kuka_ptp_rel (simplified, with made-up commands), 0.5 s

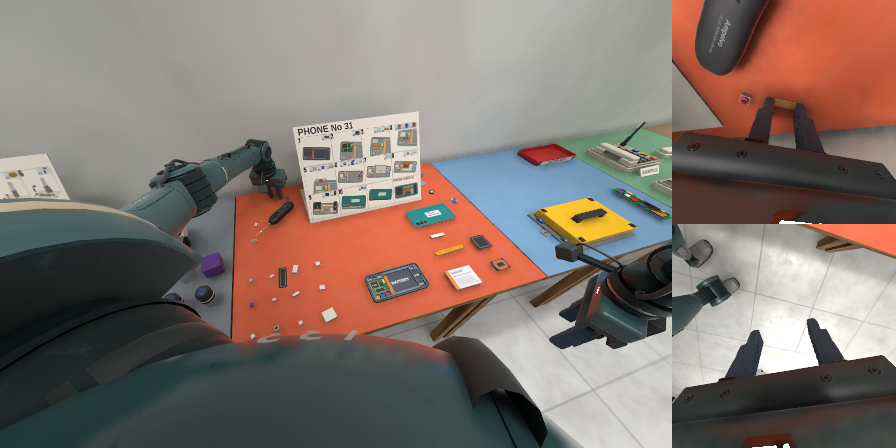R joints 86 59 -97 111 -96 81 -19, 419 -259 133, -1 0 -100, 95 -31 -1, 56. L joints 60 45 -61 32 71 -64 6, 569 546 14, 19 7 -98, -35 94 0, 25. Torso joints 390. Base. Head 28 47. Camera 99 37 557, 60 32 -73, 47 -88 0

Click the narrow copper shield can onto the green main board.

R: PTP_REL {A1 0.00, A2 0.05, A3 0.00, A4 0.05, A5 -0.01, A6 -0.02, A7 0.01}
L: PTP_REL {A1 -1.38, A2 6.16, A3 0.06, A4 13.76, A5 -1.15, A6 -3.72, A7 8.30}
L: GRIP(23.4)
